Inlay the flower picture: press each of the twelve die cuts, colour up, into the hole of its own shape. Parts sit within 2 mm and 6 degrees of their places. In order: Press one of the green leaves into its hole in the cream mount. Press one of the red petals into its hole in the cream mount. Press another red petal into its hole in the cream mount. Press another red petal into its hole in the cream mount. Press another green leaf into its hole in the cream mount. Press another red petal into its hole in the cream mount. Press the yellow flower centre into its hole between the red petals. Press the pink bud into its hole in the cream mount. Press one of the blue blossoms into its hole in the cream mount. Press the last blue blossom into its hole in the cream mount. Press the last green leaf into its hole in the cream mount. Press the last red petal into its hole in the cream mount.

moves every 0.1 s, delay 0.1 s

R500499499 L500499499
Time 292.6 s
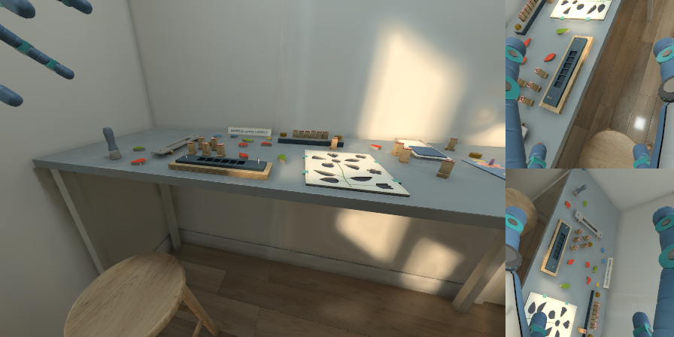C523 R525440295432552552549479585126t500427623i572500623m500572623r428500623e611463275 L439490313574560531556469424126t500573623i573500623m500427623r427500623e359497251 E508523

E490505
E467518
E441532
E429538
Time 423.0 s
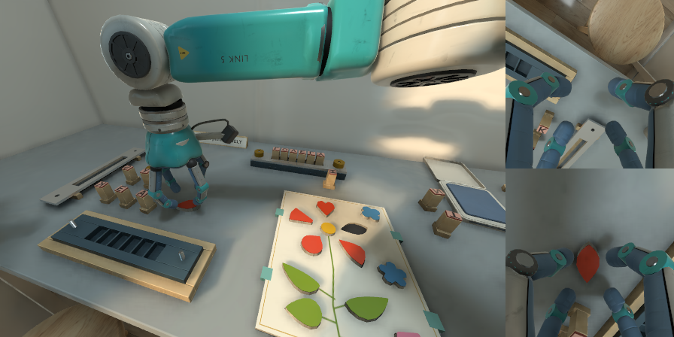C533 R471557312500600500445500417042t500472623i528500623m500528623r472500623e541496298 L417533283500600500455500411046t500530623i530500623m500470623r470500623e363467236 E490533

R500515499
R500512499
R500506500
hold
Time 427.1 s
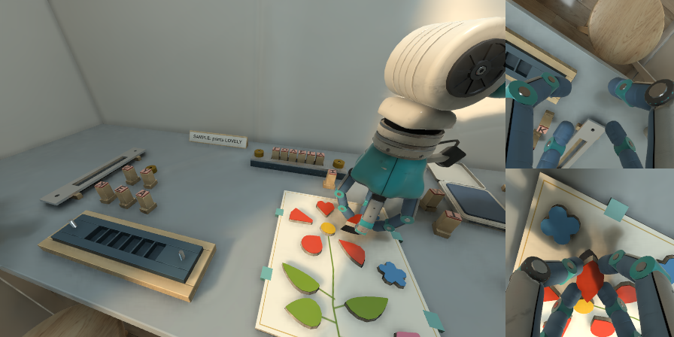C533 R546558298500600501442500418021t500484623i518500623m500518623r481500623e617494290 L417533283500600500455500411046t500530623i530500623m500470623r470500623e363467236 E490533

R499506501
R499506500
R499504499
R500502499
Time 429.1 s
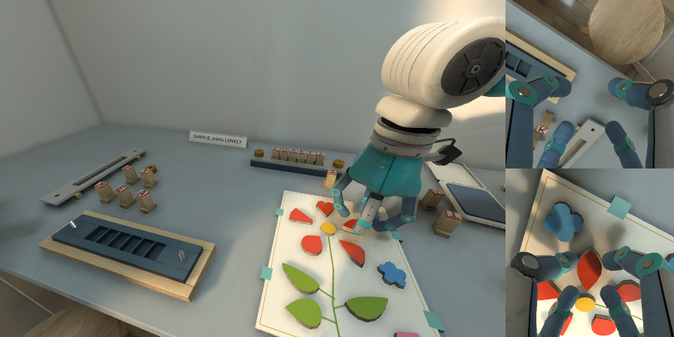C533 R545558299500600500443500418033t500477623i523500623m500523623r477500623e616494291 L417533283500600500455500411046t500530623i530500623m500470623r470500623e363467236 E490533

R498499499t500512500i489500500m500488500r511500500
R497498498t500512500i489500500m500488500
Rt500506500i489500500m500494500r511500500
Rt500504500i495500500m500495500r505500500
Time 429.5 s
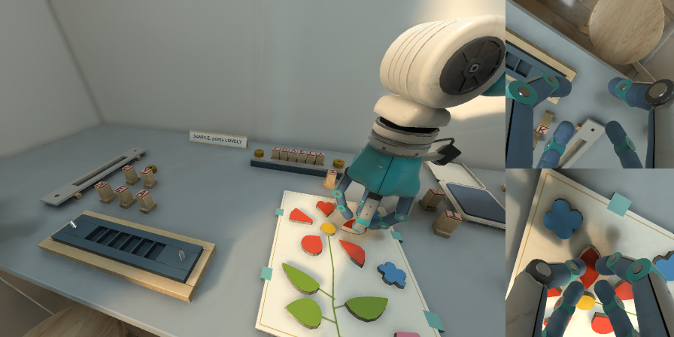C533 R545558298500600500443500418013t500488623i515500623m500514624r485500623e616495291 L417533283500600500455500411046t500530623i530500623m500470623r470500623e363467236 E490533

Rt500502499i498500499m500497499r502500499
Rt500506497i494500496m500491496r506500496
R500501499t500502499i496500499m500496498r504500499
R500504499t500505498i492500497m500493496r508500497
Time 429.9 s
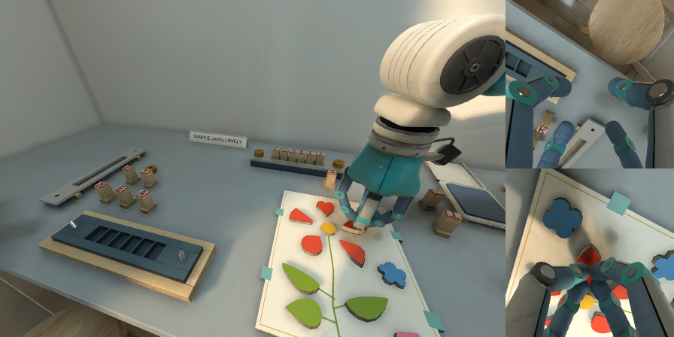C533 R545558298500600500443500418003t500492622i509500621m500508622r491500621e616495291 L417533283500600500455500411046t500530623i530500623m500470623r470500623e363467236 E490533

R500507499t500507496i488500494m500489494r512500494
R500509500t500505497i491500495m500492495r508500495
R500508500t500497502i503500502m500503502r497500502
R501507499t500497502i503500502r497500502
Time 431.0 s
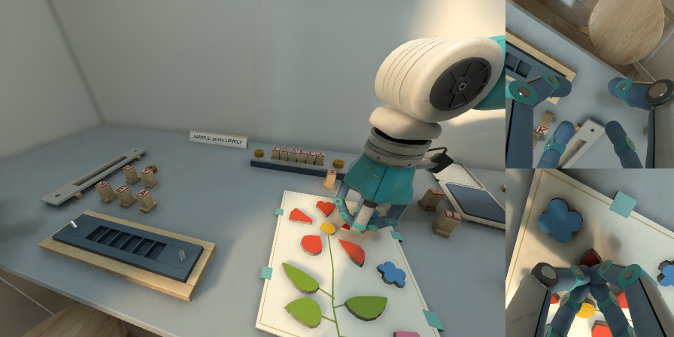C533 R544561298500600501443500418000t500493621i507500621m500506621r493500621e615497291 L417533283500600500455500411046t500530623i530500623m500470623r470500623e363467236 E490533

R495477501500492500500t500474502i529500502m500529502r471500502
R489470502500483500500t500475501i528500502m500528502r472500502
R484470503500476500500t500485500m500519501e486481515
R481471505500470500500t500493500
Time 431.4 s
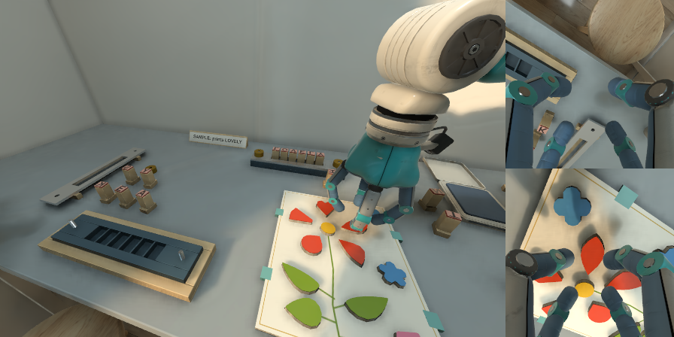C533 R541552299500600500458500409052t500467623i532500623m500532623r468500623e612490295 L417533283500600500455500411046t500530623i530500623m500470623r470500623e363467236 E490533

R479473505500468500500
R478474505500468499500
R478475505500468499500
R479476505500469500500
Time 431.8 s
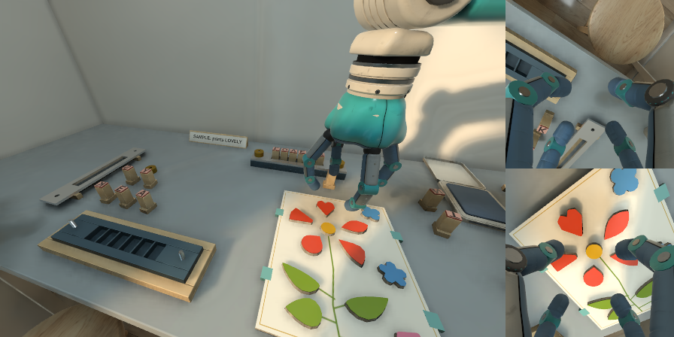C533 R532540302500600500505500400062t500462623i538500623m500538623r462500623e602484301 L417533283500600500455500411046t500530623i530500623m500470623r470500623e363467236 E490533

R483479503500475500500
R488485502500482500500
R494492501500490500500
R498497500
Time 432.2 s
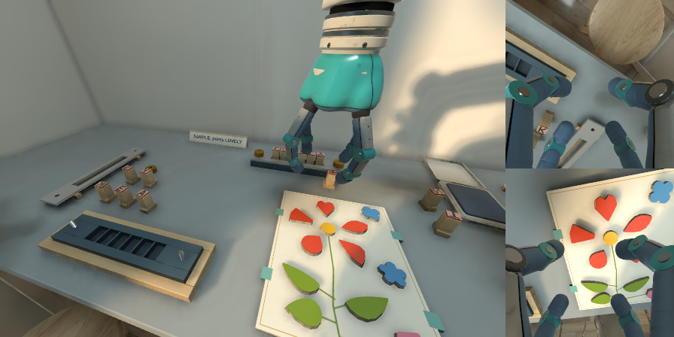C533 R525533303500600500538500407062t500462623i538500623m500538623r462500623e597480304 L417533283500600500455500411046t500530623i530500623m500470623r470500623e363467236 E490533

hold
R500499499
hold
hold
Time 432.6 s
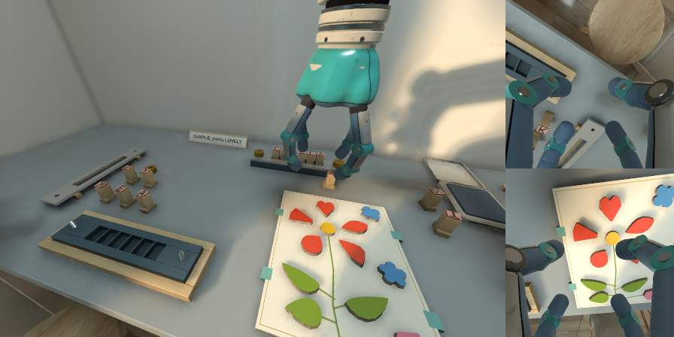C533 R525533303500600499539499408062t500462623i538500623m500538623r462500623e597480304 L417533283500600500455500411046t500530623i530500623m500470623r470500623e363467236 E490533

hold
hold
hold
hold
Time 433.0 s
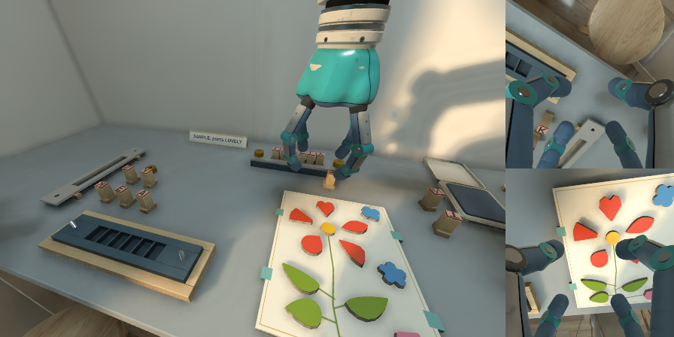C533 R525533303500600499539499408062t500462623i538500623m500538623r462500623e597480304 L417533283500600500455500411046t500530623i530500623m500470623r470500623e363467236 E490533

done
